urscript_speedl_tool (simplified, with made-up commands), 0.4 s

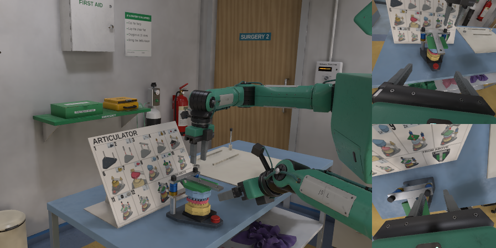R 54 364 1136, -2 100 2, 66 0 75, 47. L 157 379 878, -48 51 72, 83 1 55, 106. Base. Camera 540, 1 21 98, 100 -3 0

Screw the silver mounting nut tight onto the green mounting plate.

right: speedl(in_tool([0.066, 0.219, 0.038, 0.01, -0.02, 0.00]), a=5)
right: rq_move(147)
left: speedl(in_tool([0.083, 0.035, 0.092, 0.29, 0.00, -0.18]), a=5)
left: rq_move(9)
set_base([0.000, 0.000, 0.000])
